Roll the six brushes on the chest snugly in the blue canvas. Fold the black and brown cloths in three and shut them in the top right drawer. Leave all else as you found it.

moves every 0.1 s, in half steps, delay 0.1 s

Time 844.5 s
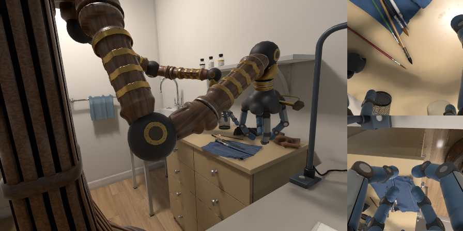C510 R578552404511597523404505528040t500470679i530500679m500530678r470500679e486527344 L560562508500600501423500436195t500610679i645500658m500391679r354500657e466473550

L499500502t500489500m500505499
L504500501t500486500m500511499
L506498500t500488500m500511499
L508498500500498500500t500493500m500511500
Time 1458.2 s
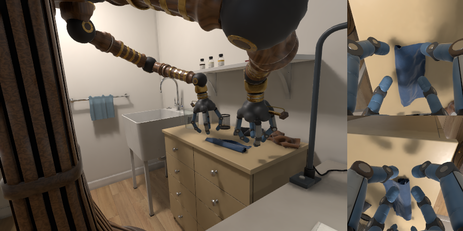C510 R582562427511596525403505525040t500470679i530500679m500530678r470500678e531475316 L548568493511599498524499597082t500550679i550500679m500449679r449500679e463465558

R496490478 L529504452502498507500
R496490478 L526504453500498506500
R496490478 L526506453500498506500e546502443
R494490479499500498500 L526504455502496507500
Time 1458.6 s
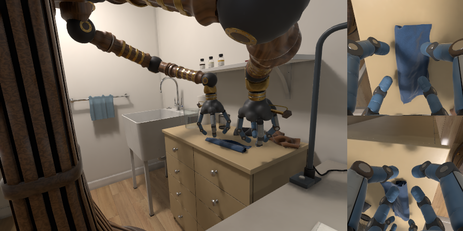C510 R582561422512596525403506525040t500470679i530500679m500530678r470500678e529473312 L555569483505600499522500598082t500550679i550500679m500449679r449500679e473466546

R495490482 L524504459
R496492484 L521504464501498504500
R498494487 L514502473
R496496491 L509500482499500502500
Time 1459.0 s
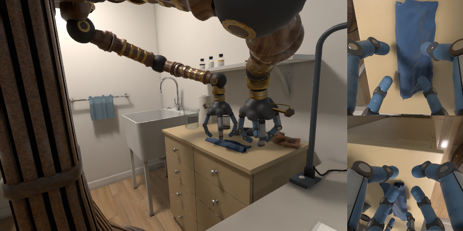C510 R582559418513596524403507525040t500470679i530500679m500530678r470500678e527472309 L560571474501600500520500598082t500550679i550500679m500449679r449500679e480467535

L503502490
R496496501 L501506498
L498510501
L498514501
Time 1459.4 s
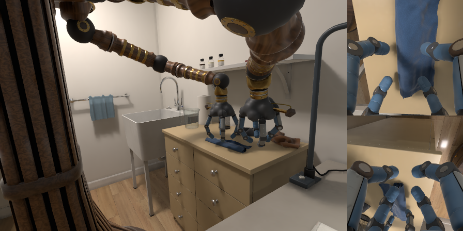C510 R582559418513596524403507525040t500470679i530500679m500530678r470500678e527472309 L560573474500600500520500598082t500550679i550500679m500449679r449500679e480468533

L496516501
L496518501
L498518501e506504485
L498518499e506504485
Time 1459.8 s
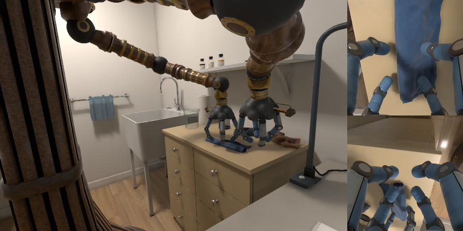C510 R582559418513596524403507525040t500470679i530500679m500530678r470500678e527472309 L560577474500600500520500598082t500550679i550500679m500449679r449500679e480470532

L498516501
L496516501
L498510501
L498506499
